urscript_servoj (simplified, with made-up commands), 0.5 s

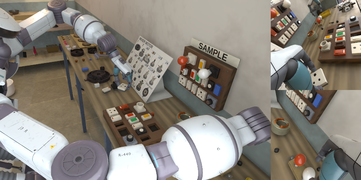R joints 127 63 -85 58 110 -66 -39, 868 -623 115, 0 1 -100, 87 50 1, 32, tips 21 21 153, 21 94 155, 9 54 93. L joints 147 38 -111 113 88 -42 25, 699 -22 99, 0 0 -100, -59 81 0, 24, tips 21 -27 153, 22 -89 155, 9 -54 83. Torso joints 293. Camera 314 -902 686, 39 74 -54, 90 -44 4
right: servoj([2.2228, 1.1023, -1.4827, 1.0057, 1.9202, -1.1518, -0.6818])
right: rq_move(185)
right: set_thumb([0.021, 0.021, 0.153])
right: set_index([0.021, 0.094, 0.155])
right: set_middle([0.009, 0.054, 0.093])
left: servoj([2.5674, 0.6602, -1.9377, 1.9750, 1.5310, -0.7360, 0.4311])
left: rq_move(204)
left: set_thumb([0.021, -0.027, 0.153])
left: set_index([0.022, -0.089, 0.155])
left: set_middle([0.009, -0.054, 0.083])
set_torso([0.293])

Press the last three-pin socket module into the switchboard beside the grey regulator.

right: servoj([2.2214, 1.1035, -1.4829, 1.0067, 1.9212, -1.1502, -0.6825])
right: set_index([0.021, 0.095, 0.155])
right: set_middle([0.008, 0.055, 0.092])
left: servoj([2.5844, 0.3424, -1.8545, 2.0416, 1.1775, -1.0745, 1.3772])
left: rq_move(235)
left: set_thumb([0.022, -0.042, 0.150])
left: set_index([0.024, -0.074, 0.152])
left: set_middle([0.009, -0.055, 0.079])
